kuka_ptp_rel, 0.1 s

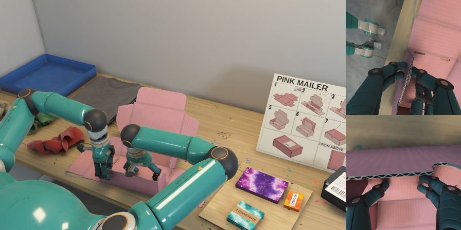R joints 122 55 -77 121 81 -83 -3, 477 -44 21, 27 7 -96, -12 99 4, 61, tips 0 -39 145, 12 41 146, -12 37 146. L joints 123 54 -69 123 100 -94 -65, 393 53 53, 3 1 -100, 96 29 3, 5, tips 0 20 142, 12 0 142, -12 -4 142. Torso joints 312. Base. Camera -320 -630 954, 71 41 -57, 47 -88 -4

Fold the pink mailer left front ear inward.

R: GRIP(66.7)
L: PTP_REL {A1 -0.03, A2 0.01, A3 -0.01, A4 0.08, A5 -0.02, A6 0.03, A7 0.06}
L: GRIP(0.0)
L: SET_thumb({thumb_x 0.0, thumb_y -2.6, thumb_z -0.8})
L: SET_index({index_x 0.0, index_y 1.4, index_z -0.8})
L: SET_middle({middle_x 0.0, middle_y 1.8, middle_z -0.8})
